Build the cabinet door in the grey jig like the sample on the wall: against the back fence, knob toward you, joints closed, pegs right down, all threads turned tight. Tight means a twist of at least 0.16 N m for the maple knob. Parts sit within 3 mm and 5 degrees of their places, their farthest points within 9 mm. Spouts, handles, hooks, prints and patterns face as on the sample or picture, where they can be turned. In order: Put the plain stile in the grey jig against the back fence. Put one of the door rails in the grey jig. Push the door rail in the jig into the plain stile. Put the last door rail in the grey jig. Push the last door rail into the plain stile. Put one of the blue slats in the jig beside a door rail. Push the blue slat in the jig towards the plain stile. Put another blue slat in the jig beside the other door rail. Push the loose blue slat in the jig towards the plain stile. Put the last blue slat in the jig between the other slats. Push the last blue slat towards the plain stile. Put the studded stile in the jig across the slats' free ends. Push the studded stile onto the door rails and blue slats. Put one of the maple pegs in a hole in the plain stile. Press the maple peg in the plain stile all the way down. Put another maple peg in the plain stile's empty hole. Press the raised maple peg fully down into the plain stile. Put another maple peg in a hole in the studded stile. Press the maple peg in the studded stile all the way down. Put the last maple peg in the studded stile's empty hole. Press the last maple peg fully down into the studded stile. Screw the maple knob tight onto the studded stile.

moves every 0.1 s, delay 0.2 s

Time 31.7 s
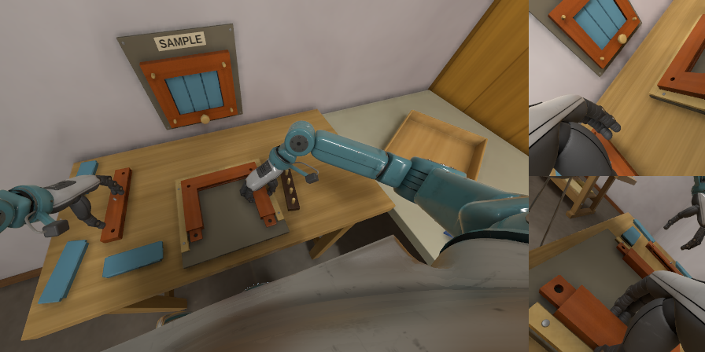C555 R496627318500600501405500469039t516519624i521573625m504573625e583583301 L403607300501600500497500400075t515498624i521408626m504408626e379580210

hold
hold
R501500504t500526493i500483496m500490497
R502499501t500509498i500494499m500496499
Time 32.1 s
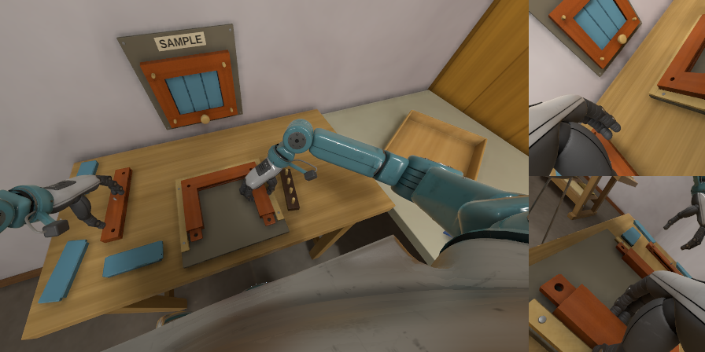C555 R496627319500600501405500468039t517519624i521573625m505573625e583583301 L403607300501600500497500400075t515498624i521408626m504408625e379580210

Rt500499500i500501500m500501500
R501500501t500499500i499501500m500501500
Rt500498500i499501500m500501500
R501500499t500498500i500501500m500502500
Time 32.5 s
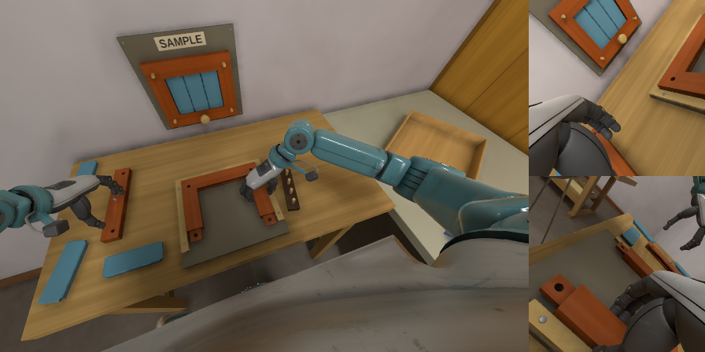C555 R496626319500600502405500468043t517517624i521576625m505576625e584583301 L403607300501600500497500400075t515498624i521408626m504408625e379580210

R503500491t500494500i500505500m500505500
R506499482t499492500i500510500m500510500
R509498474t499494500m500507500
R511498469t499497500i500503500m500503500
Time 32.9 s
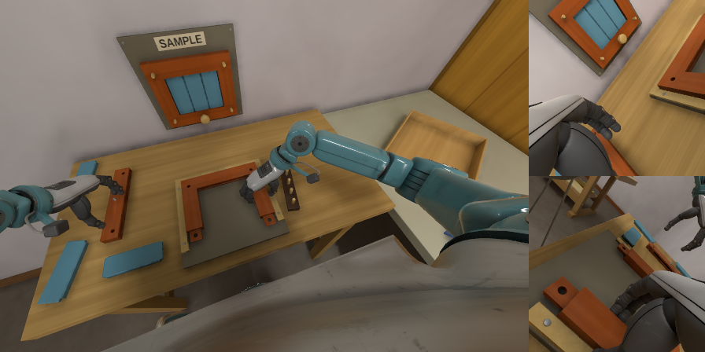C555 R498626315500600502405500469053t516513624i521581625m505581626e586583299 L403607300501600500497500400075t515498624i521408626m504408625e379580210

R511498467i500499500
R512498468t499500500
R514499475499502500500
R518500485499503500500
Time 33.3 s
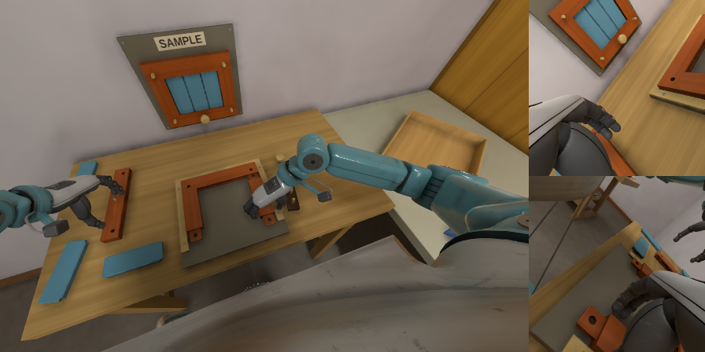C555 R503625300500600502405500469059t515510624i521584625m505584626e593583294 L403607300501600500497500400075t515498624i521408626m504408626e379580210

R520500497499504500500
R519501507498505500500
R510502513
R501501514
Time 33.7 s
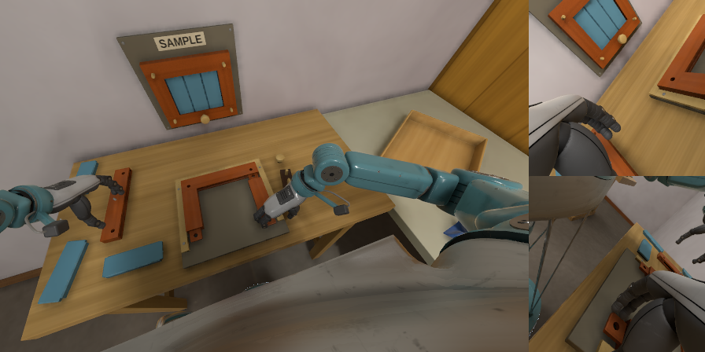C555 R510625299500600501403500475059t515510624i521584625m505584626e602579290 L403607300501600500497500400075t515498624i521408626m504408625e379580210

R497501514m499499500
R496501514
R496501517m498500500
R495501520
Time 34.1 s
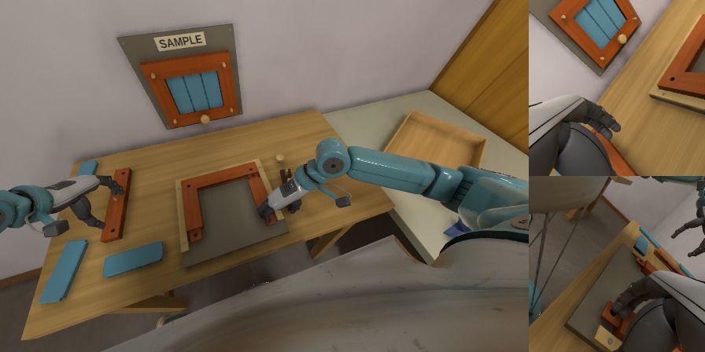C555 R510625303500600499403499474059t515510624i521584625m507583625e601579292 L402607300501600500497500400075t515498624i521408626m504408625e379580210

R495501521m496500500
R496501520
R497501516m494500501
hold
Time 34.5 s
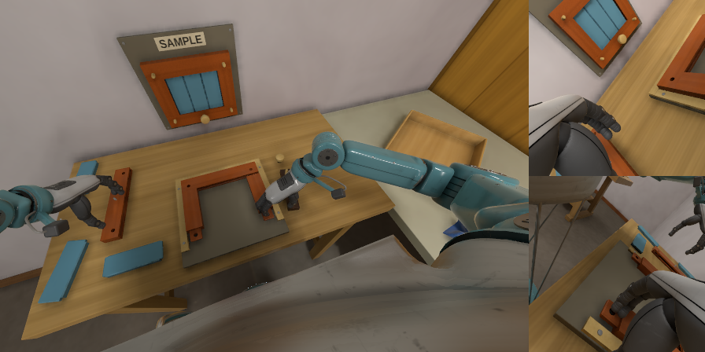C555 R509625308499600499404499473059t515510624i521584625m508584625e598579294 L402607300501600500497500400075t515498624i521408626m504408625e379580210

Rm493499501
hold
R499501508t500497500i500503500m492502500 L499501502t500501500i500498500m500498500
R500501503t500492500i500508500m491509500 L495502501500503500500
R501501497m491510500 L490503500500507500500t500501500
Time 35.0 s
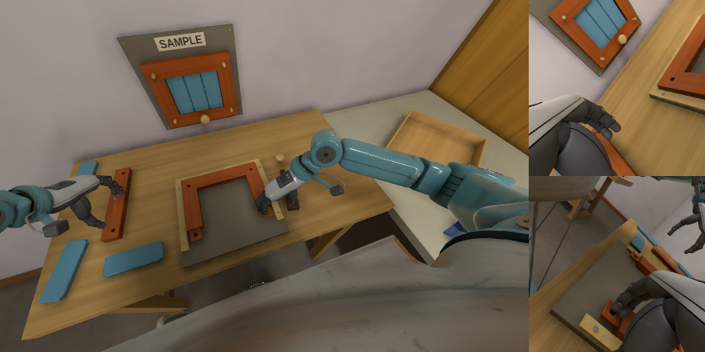C555 R509625308499600499404499473060t515509624i521584625m507584625e598579294 L402607300501600500497500400075t515498624i521408626m504408626e379580210

R501501493m492510500 L483504497500511500500
R501499491m494510500 L478505496500514500500
R502491492m495509499 L474505495500516500500
R502483495500502500500m500504500 L473505494500518500500
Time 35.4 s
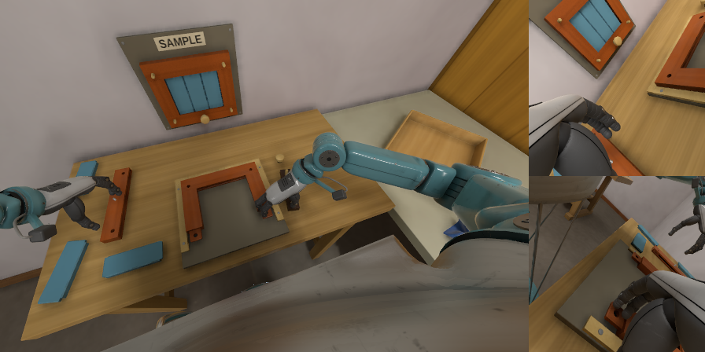C555 R510625305500600500403500475075t515502624i521591626m498593625e600579292 L396609298500600500482500402078t515499624i521407626m504406625e376575206

R504477503500506500500m505498500 L473505494500519500500
R506477510500510499500m507496501 L472505494500519501500
R509484517500514499500m506496500 L472506494500518501500
R511491522500517500500e513486498 L472506494500518500500
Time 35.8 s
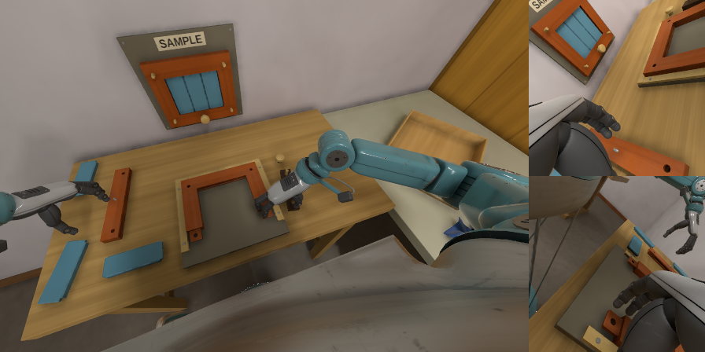C555 R511616305500600500401500483076t515502624i521591626m501595625e603575293 L384611296500600500456500410078t515499624i521407626m504406625e374571205

R512494524500519501500 L473506495500519500500
R512495525500520500500m500499500 L473505495500519501500
R511495524500520500500 L473505494500519501500
R511495524500519500500 L473506494500519501500
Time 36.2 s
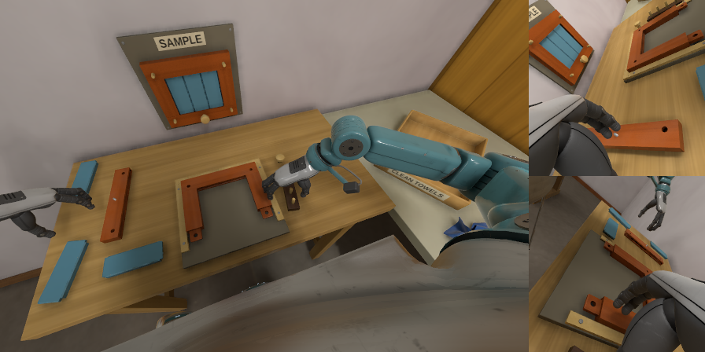C555 R516613315500600500401500510075t515502624i521591626m504592625e608570291 L372613294501600500434500425078t515499624i521407626m504406625e373570210

R512495524500519500500 L474506494500518501500
R512495524500519500500 L477505495500516500500
R512495524501519500500 L482503496500512500500
R512495524501519500500 L488502498500508501500
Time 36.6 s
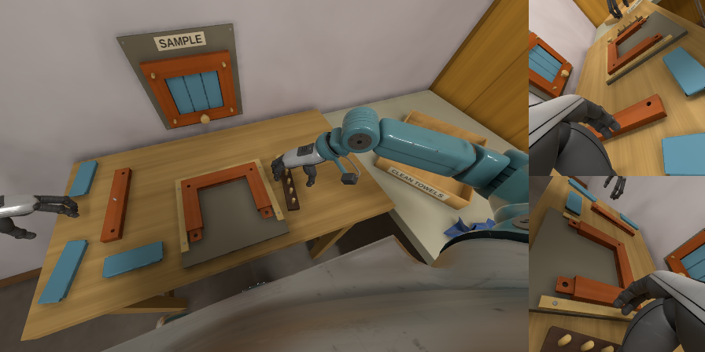C555 R521611324500600500406500535075t515502624i521591626m504592625e611567290 L362615291501600500418501443078t515499624i521407626m504406625e374569221

R512495524500519500500 L494501499500504501500
R511495523500519500500
R510495522500519500500
R510496520500517500500
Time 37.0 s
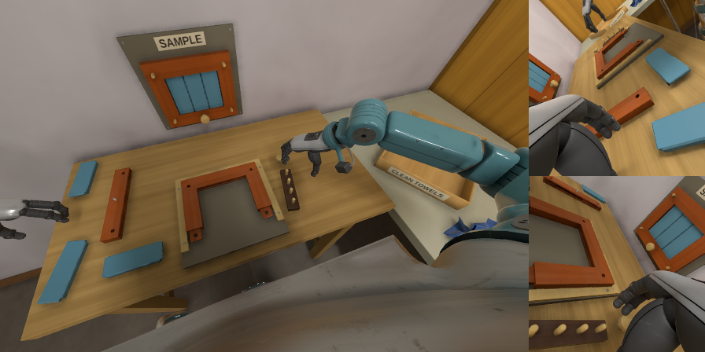C555 R526609335500600500420500560075t515502624i521591626m504592625e611566290 L358616291501600501412501452078t515499624i521407626m504406625e374568225

R508496516500513500500
R506497511501509500500
R503499506
R501500502500501500500
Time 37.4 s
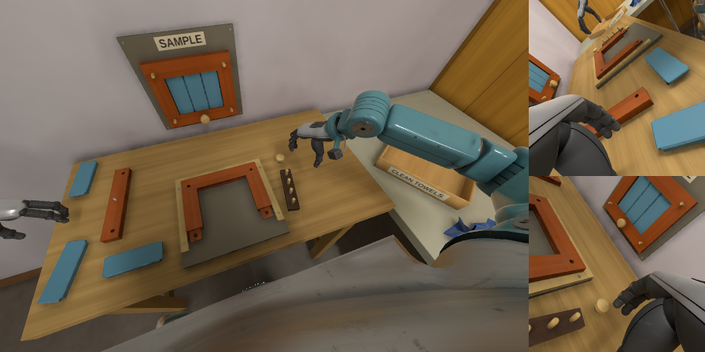C555 R530607343500600500437499577075t515502624i521591626m504592625e610567290 L358616291500600500412501452078t515499624i521407626m504406625e374568224

hold
hold
hold
hold
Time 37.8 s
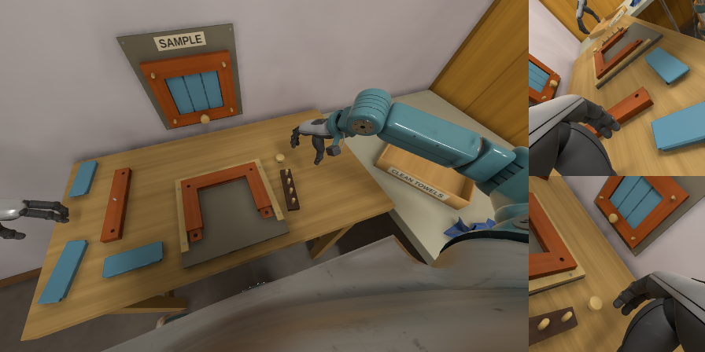C555 R531607343500600500438499578075t515502624i521591626m504592625e610567290 L358616291500600500412500452078t515499624i521407626m504406625e374568224

R499500499
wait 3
B501504496
B504515483
B508530466
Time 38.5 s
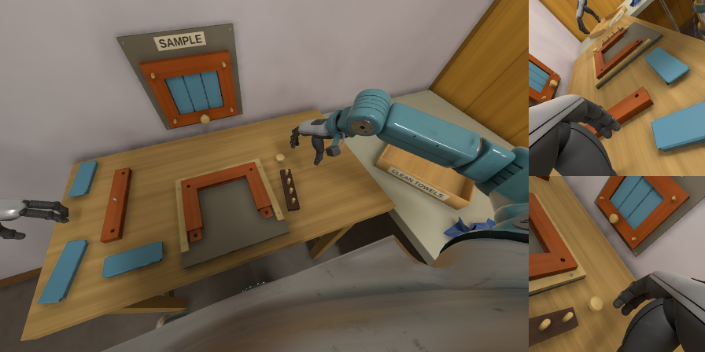C555 R530607343500600500437499578075t515502624i521591626m504592625e610567290 L358616291500600500412500452078t515499624i521407626m504406625e373568225

L497502500 B513542451
B515549443
B516551441
B514546447
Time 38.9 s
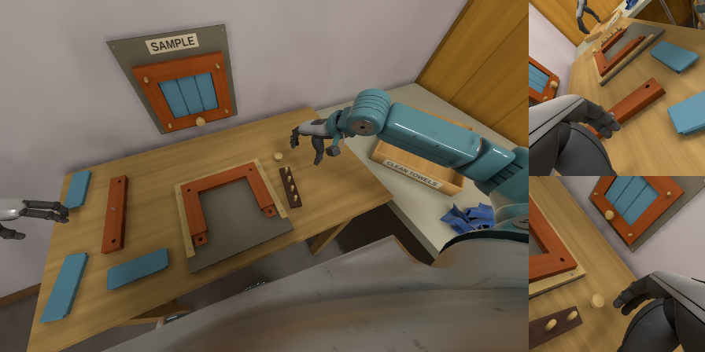C555 R530607343499600501437499578075t515502624i521591626m504592625e609567288 L358616291500600500412501452078t515499624i521407626m504406625e371568227

B511536458
B506522474
hold
hold
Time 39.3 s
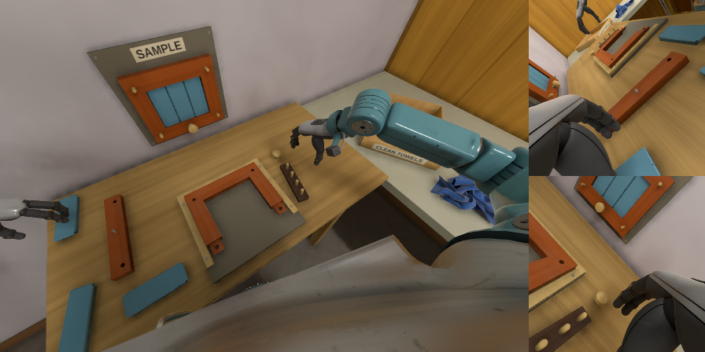C555 R531607343500600500437499578075t515502624i521591626m504592625e611567290 L358616291501600500412501452078t515499624i521407626m504406625e375568225

hold
hold
hold
hold
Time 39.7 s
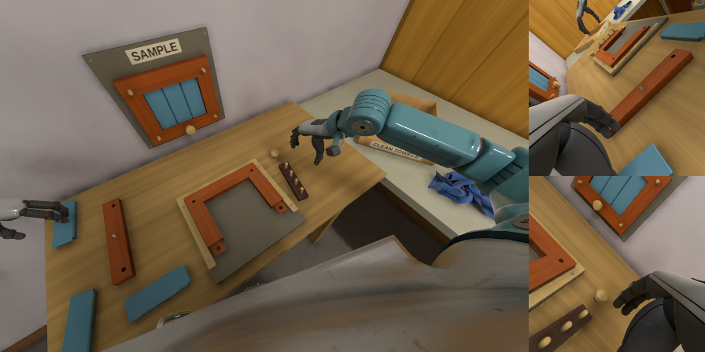C555 R530607343500600500437499578075t515502624i521591626m504592625e610567290 L358616291500600500412500452078t515499624i521407626m504406625e374568224

hold
L500507500t500496500i500502500m500504500
L500515500t500495500i500503500m500505500
L500522500m500505500
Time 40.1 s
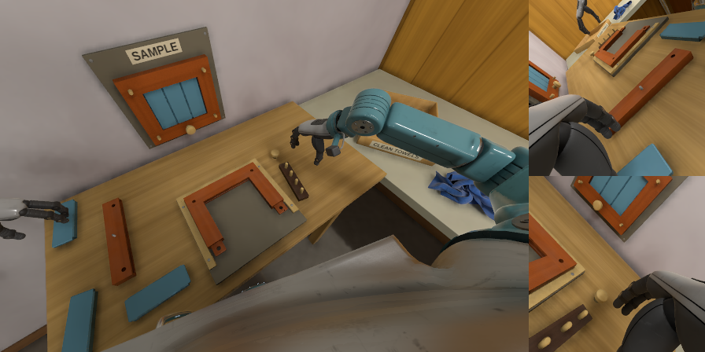C555 R530607343500600500437499578075t515502624i521591626m504592625e610567290 L358617291500600500412500452077t515499624i521407626m504407626e374569225

L500525499500501501500t500496500i500503500m500505500
L501522499t500496500m500505500
L500517500t500496500i500503500m500505500
L500514500t500496500i500503500m500505500
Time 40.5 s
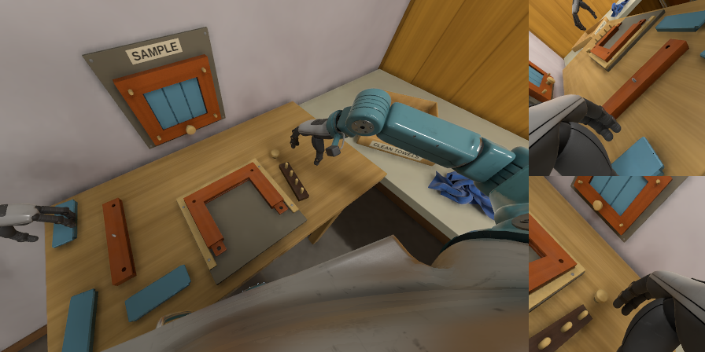C555 R530607343500600500437499578075t515502624i521591626m504592625e610567290 L358626290500600500412500453067t515494624i521410626m504413626e376572226

L500512500t500496500m500505500
L500507500t500496500i500503500m500505500
Lt500496500i500503500m500505500
Lt500496500i500503500m500505500
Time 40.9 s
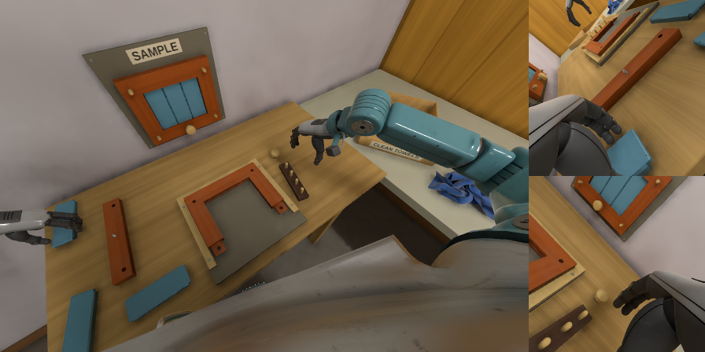C555 R530607343500600500437499578075t515502624i521591626m504592625e610567290 L358631290500600500412500453058t515489624i521413626m504419626e377573227

Lt500496500i500503500m500506500
Lt500501500i500504500m500500499
hold
Li500504500
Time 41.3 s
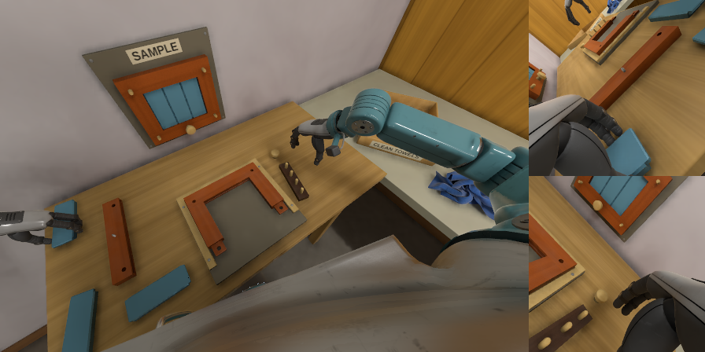C555 R530607343500600500437499578075t515502624i521591626m504592625e610567290 L358631290500600500412500453052t516487625i521418626m504423626e377573227

Li500505500
L500498500i500506500
L500491500i500506500
L501482500t500494499i500504499m500501500
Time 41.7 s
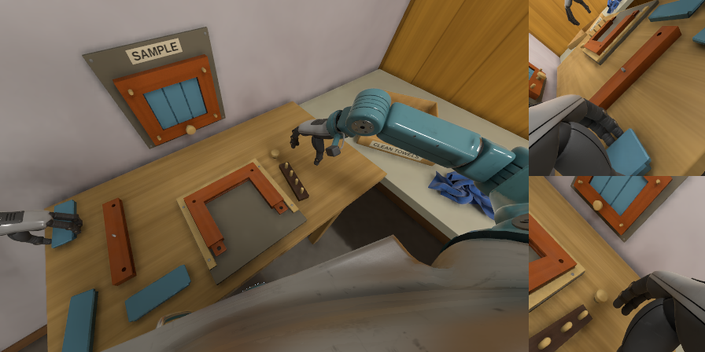C555 R530607343500600500437499578075t515502624i521591626m504592625e610567290 L358631290500600500412500453051t515489625i521422626m504422625e377573227

L503471501t501480497i499511497m500505499
L509466502t502467493i499518495m500509498
L525472505500499499500t503465492i499523494m500510498
L540483508t503466491i499526493m500510498
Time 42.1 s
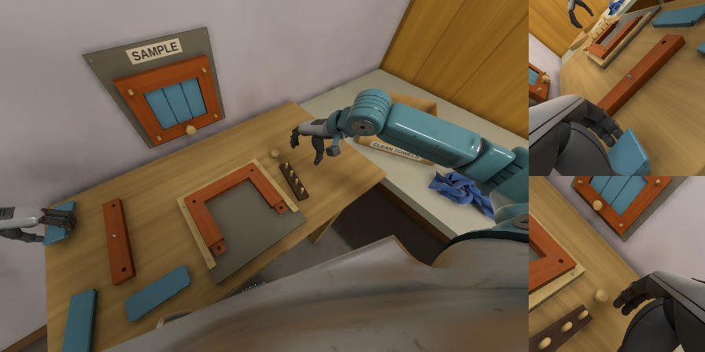C555 R530607343500600500437499578075t515502624i521591626m504592625e610567290 L360620291499600501412500453046t515485624i521424625m504425624e375570224

L549492510500499500500
L552498511500499500500
L553500511e505509496
L552500511500499499500
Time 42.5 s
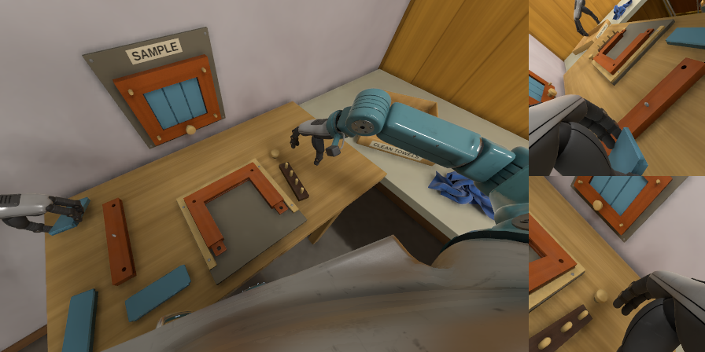C555 R530607343500600500437499578075t515502624i521591626m504592625e610567290 L376616294499600500413499451045t515484624i521424625m504426625e376574219

L552500511
L553501511500499499500
L553500512
L553500511501499500500
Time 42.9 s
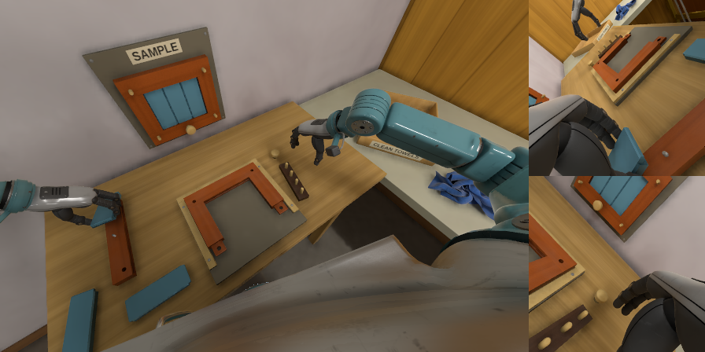C555 R530607343500600500437499578075t515502624i521591626m504592625e610567290 L399616299499600500413499450045t515484624i521424625m504426624e379578221

L552500511501499500500
L552500511500499499500
L552499512500499499500
L553500511500499500500
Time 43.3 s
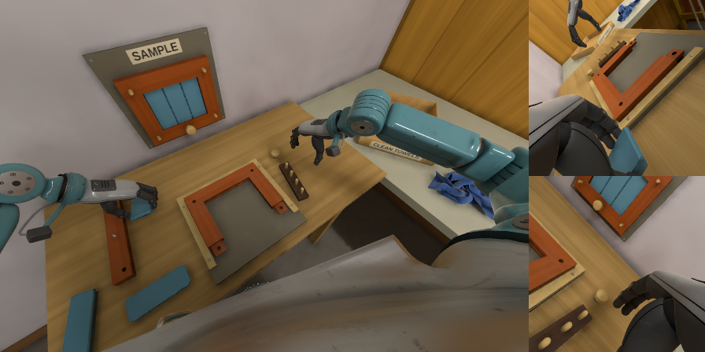C555 R530607343500600500437499578075t515502624i521591626m504592625e610567290 L422616303499600500414499449045t515484624i521424625m504426625e385584228

L553500511
L552500511501499500500
L549499510
L544499509500499499500
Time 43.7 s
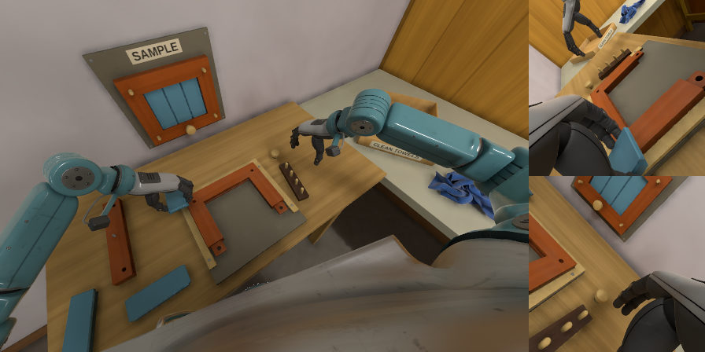C555 R530607343500600500437499578075t515502624i521591626m504592625e610567290 L448616308499600500415499447045t515484624i521424625m504426625e395589238

L534500507500499499500
L524500505
L512500502
L504501500500500500500
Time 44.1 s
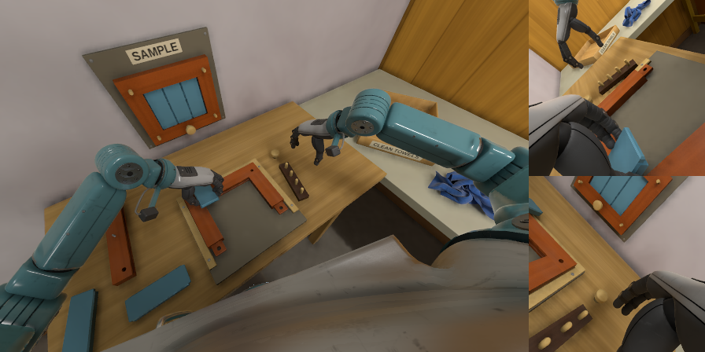C555 R530607343500600500437499578075t515502624i521591626m504592625e610567290 L462616311500600500416500446045t515484624i521424625m503426624e404592245

hold
hold
B499499500
B492497500
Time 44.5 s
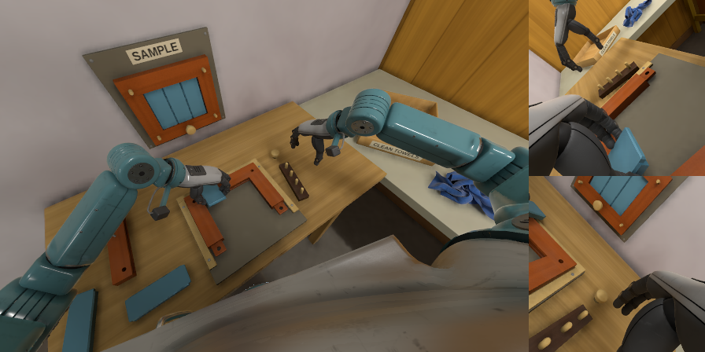C555 R530607343500600500437499578075t515502624i521591626m504592625e610567290 L464616312499600501416500446045t515485624i521424625m503426624e404592246

B478494501
B464490501
B453487501
B448485501
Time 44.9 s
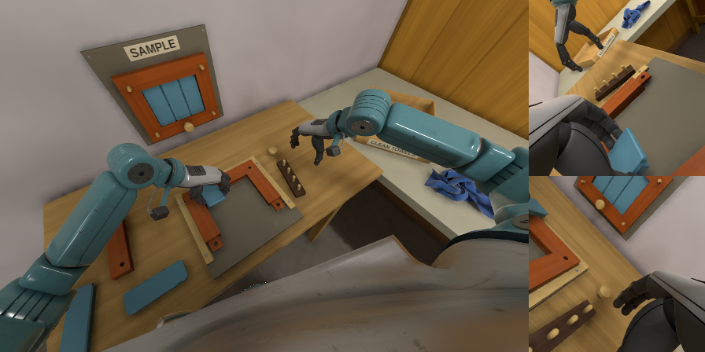C555 R531607343500600500437500578075t515502624i521591625m504592625e610567290 L464616311500600501416500446045t515485624i521424625m503426624e405592245

B449486501
B456488501
B467491501
B480494501
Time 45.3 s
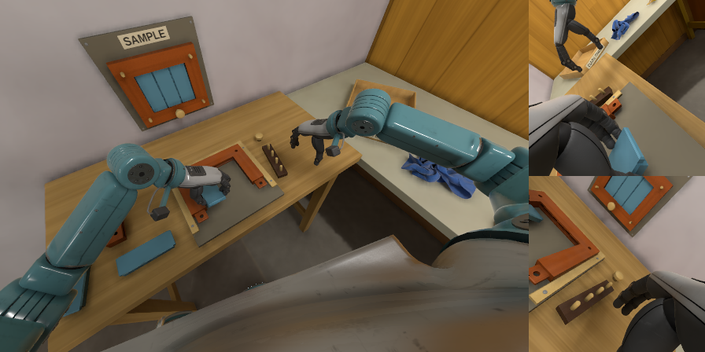C555 R530607343499600501437499578075t515502624i521591626m504592625e609567293 L464616312499600501416500446045t515485624i521424625m504426624e403592248

hold
hold
hold
hold
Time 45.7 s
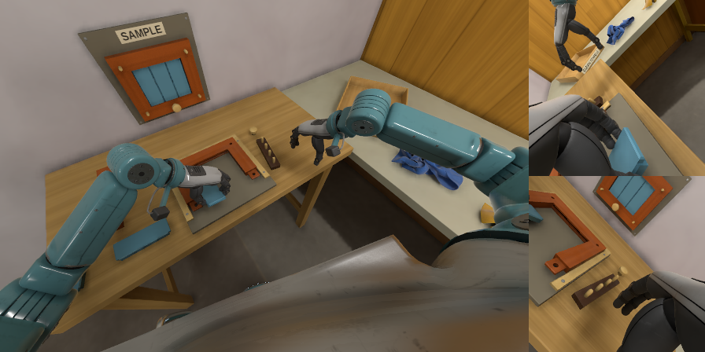C555 R530607343499600501437499578075t515502624i521591626m504592625e610567290 L464616312500600500416500446045t515485624i521424625m504426624e404592246

hold
hold
hold
hold
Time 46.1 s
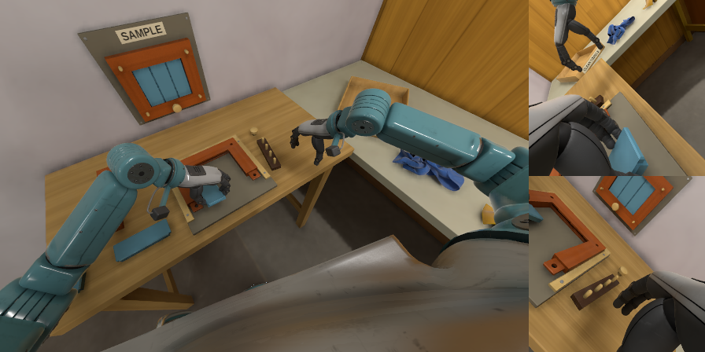C555 R530607343500600500437499578075t515502624i521591625m504592625e610567290 L464616312500600500416500446045t515485624i521424625m504426624e404592246

hold
L500507499502500500500
L499514499504501501500
L498516498505501501500
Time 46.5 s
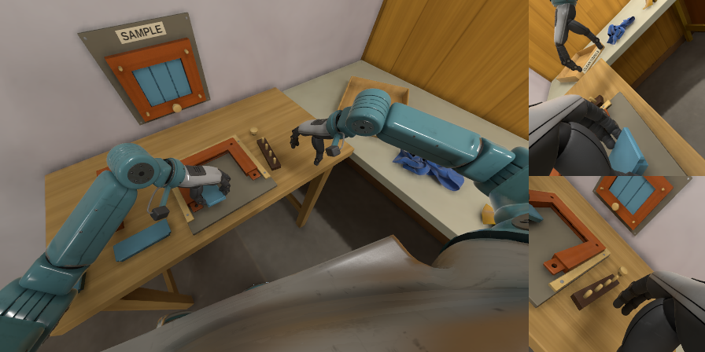C555 R530607343500600500437499578075t515502624i521591625m504592625e610567290 L464618311500600502416501446045t515485624i521424625m503426624e404593245

L498516498504501501500
L499515499
L500513499501500500500
L500512500
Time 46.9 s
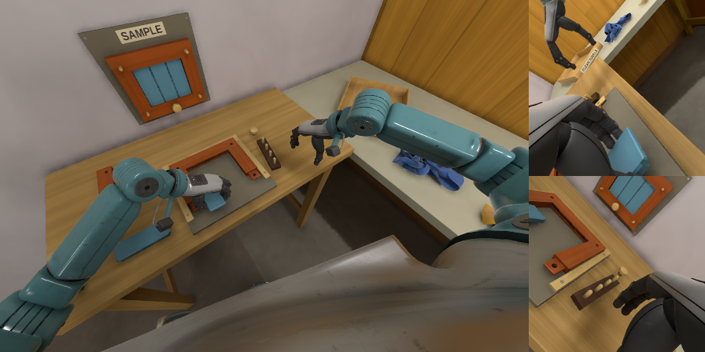C555 R530607343500600500437499578075t515502624i521591626m504592625e610567290 L463624311498600507415502447045t515485624i521424625m503426624e404595241

L499512500
L497509499
L496508497t502464490i500523494m501512497
hold
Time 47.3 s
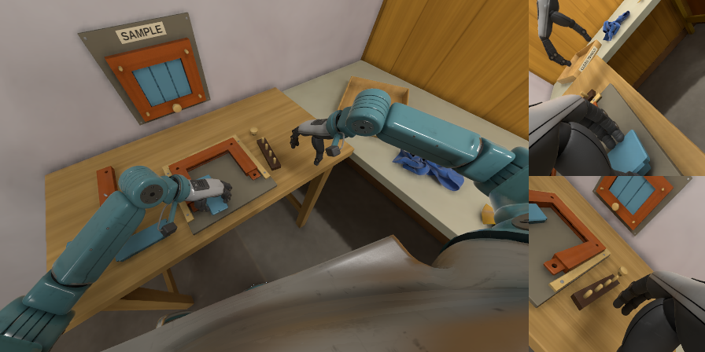C555 R530607343500600501437499578075t515502624i521591626m504592625e610567291 L463627311499600509415504447042t515484624i520428625m504425625e404596239

hold
L497508498
hold
hold
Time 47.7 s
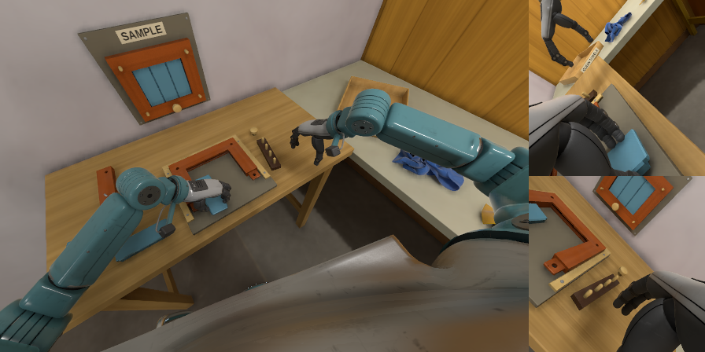C555 R530607343500600500437499578075t515502624i521591625m504592625e610567291 L463627311501600509415505447041t515482624i521427625m504425625e403596238

L500508499t502466490m500514496
L502508501
L502508501500499502500
L502508501
L502508500501499501500
L501508500501499501500
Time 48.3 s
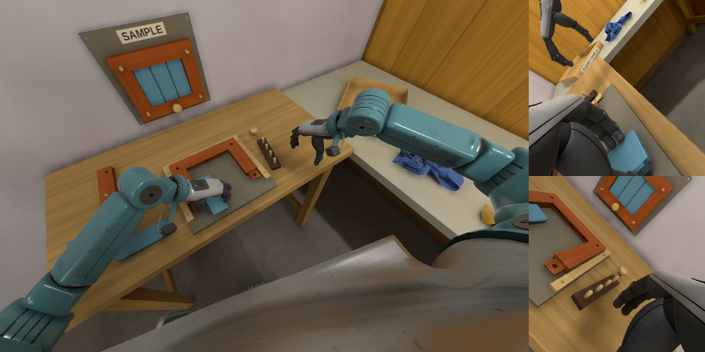C555 R530607343500600501437499578075t515502624i521591626m504592625e610567291 L464627312500599511416506446041t514484624i521429625m504426625e404596238

L499508498
L497508497
L497508497
hold
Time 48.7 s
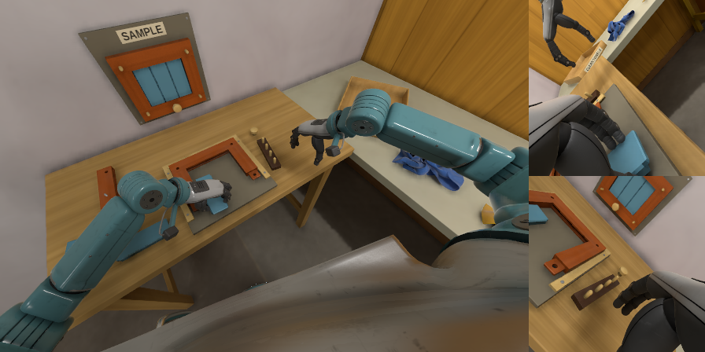C555 R530607343500600500437499578075t515502624i521591626m504592625e610567291 L463627311501599513416508446041t513484624i521429625m504426626e403597236

hold
L500508499499499502500
L502508501499498502500
L503508501500498502500
